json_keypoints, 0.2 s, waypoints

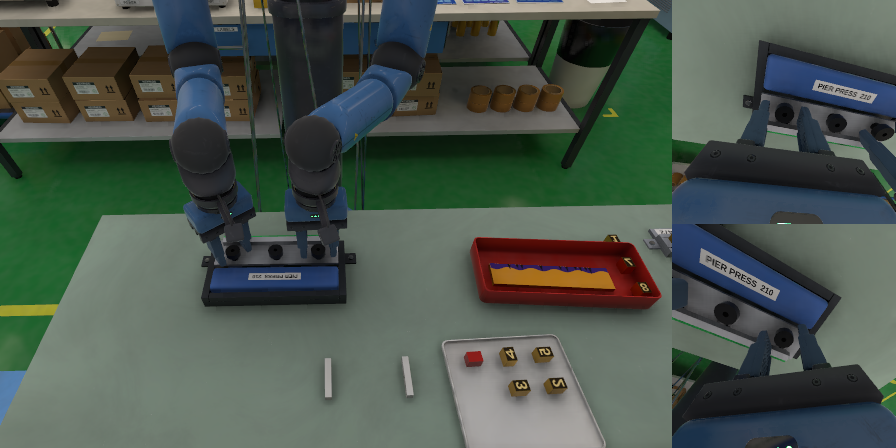R 435 -116 62, 0 0 -100, 62 -78 0, 40. L 432 34 62, 0 0 -100, 6 -100 0, 40. Base. Camera 889 68 631, -67 0 -74, 0 100 0
{"right": {"points": [434.5, -116.7, 181.5, 416.5, -93.2, 61.5, 453.7, -139.7, 61.6]}, "left": {"points": [431.1, 34.3, 182.5, 433.4, 4.2, 62.5, 429.7, 64.2, 62.4]}, "base": [0.0, 0.0, 0.000]}

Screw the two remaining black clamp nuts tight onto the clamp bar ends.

{"right": {"points": [434.7, -116.5, 181.6, 415.8, -91.4, 61.6, 454.9, -141.0, 61.7]}, "left": {"points": [431.4, 34.1, 182.7, 433.2, 4.2, 62.7, 429.8, 64.3, 62.7]}}
